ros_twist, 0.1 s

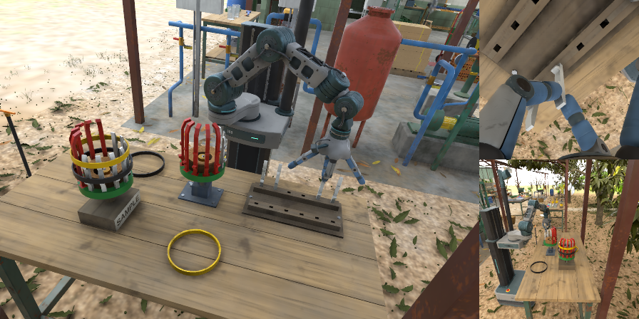R 339 390 135, 0 0 -100, -100 -9 0, 2, tips 0 -9 156, 119 0 143, 0 13 156, -119 0 143. Base. Camera 1211 314 714, -80 -21 -56, -32 94 10

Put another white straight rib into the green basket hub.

twist: {linear: {x: 0.000, y: 0.000, z: 0.000}, angular: {x: 0.00, y: 0.00, z: 0.00}}
gripper: {position: 0.000}
thumb: {thumb_x: 0.000, thumb_y: 0.000, thumb_z: 0.000}
index: {index_x: -0.023, index_y: 0.000, index_z: 0.014}
middle: {middle_x: 0.000, middle_y: 0.000, middle_z: 0.000}
ring: {ring_x: 0.023, ring_y: 0.000, ring_z: 0.015}
cmd_vel: {linear: {x: 0.000, y: 0.000}, angular: {z: 0.00}}
